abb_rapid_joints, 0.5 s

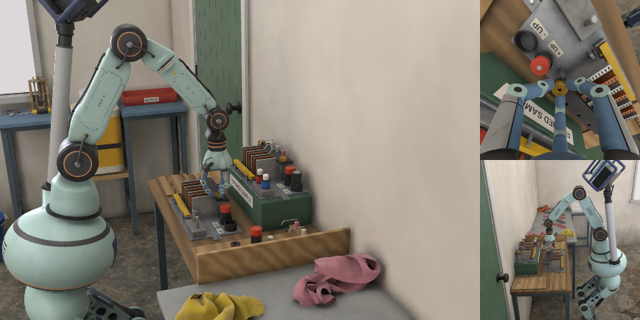R joints 5 12 118 1 40 -116, 387 -36 91, 0 0 -100, -34 94 0, 20, tips 0 -19 146, 16 9 146, -15 9 147. Torso joints 214. Base. Camera -87 -1645 782, 31 89 -33, 94 -33 -1
MoveAbsJ [5.0,11.9,118.4,1.3,39.5,-115.5], vmax, fine, tool0;
g_MoveTo 20.3;
Set_thumb [0.0,-18.8,146.0];
Set_index [15.9,9.2,146.4];
Set_middle [-14.8,8.8,146.9];
Set_torso [214.0];
Set_base [0.0,0.0,0.0];

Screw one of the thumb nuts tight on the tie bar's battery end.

MoveAbsJ [5.0,12.3,118.5,1.3,39.1,-115.5], vmax, fine, tool0;
g_MoveTo 4.9;
Set_thumb [0.0,-12.5,143.5];
Set_index [7.4,4.1,142.8];
Set_middle [-5.6,4.1,142.7];
Set_base [-0.1,0.0,0.0];
